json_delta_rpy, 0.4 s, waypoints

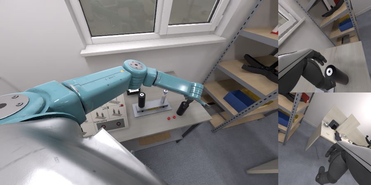R 503 -379 281, 0 0 -100, 41 -91 0, 22, tips 16 21 106, 17 72 108, 6 44 74. L 601 6 138, 0 1 -100, -100 -4 0, 62, tips 16 -8 125, 24 -86 126, 7 -85 126. Base. Head 36 48. Camera 122 46 640, 54 39 -74, 59 -81 0

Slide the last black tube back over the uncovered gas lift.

{"right": {"position": {"x": 0.1, "y": -0.1, "z": -0.1}, "thumb": {"thumb_x": -0.1, "thumb_y": 0.0, "thumb_z": 0.0}, "index": {"index_x": 0.0, "index_y": 0.1, "index_z": 0.0}, "middle": {"middle_x": 0.0, "middle_y": 0.0, "middle_z": 0.1}}, "left": {"position": {"x": 0.2, "y": -1.0, "z": -27.5}, "grip": 0.52, "thumb": {"thumb_x": -0.4, "thumb_y": -5.8, "thumb_z": 0.0}, "index": {"index_x": 0.0, "index_y": 6.7, "index_z": 0.0}, "middle": {"middle_x": 0.0, "middle_y": 8.8, "middle_z": 0.0}}, "base": {"forward": 0.1, "left": 0.0, "turn_left": 0.0}, "head": {"pan": -0.1, "tilt": 0.0}}
